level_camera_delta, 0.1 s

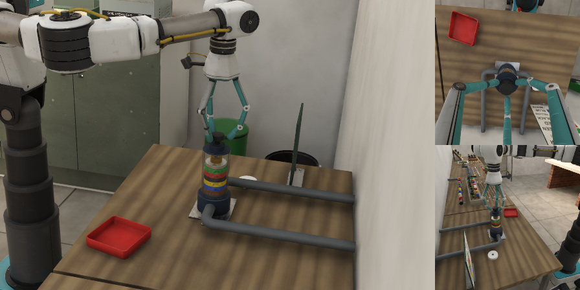R 29 530 1226, 0 100 0, 61 0 79, 43, tips 0 -29 199, 24 14 199, -24 14 199. Base. Camera 739, 2 41 91, 100 -5 0

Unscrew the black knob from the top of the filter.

R500501500500500500502t500501500i499500500m501500500 B500500500
